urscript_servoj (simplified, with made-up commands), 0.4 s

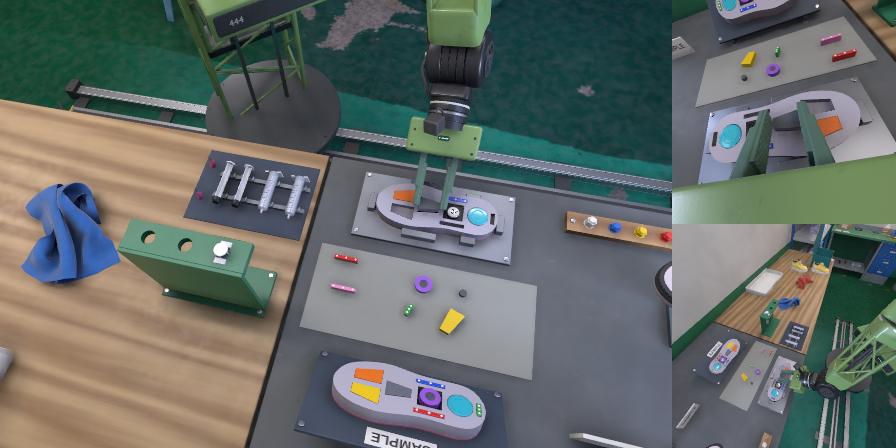R joints -16 41 124 65 -49 165, 839 44 48, 64 -54 -55, -65 -76 0, 33. Torso joints 570. Base. Camera 1100 -223 723, -41 15 -90, 45 89 -5
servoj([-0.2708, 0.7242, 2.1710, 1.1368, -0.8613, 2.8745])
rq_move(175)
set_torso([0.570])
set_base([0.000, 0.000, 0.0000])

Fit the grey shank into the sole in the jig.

servoj([-0.2710, 0.7329, 2.1708, 1.1313, -0.8652, 2.8846])
rq_move(194)
set_base([0.000, 0.000, -0.0001])
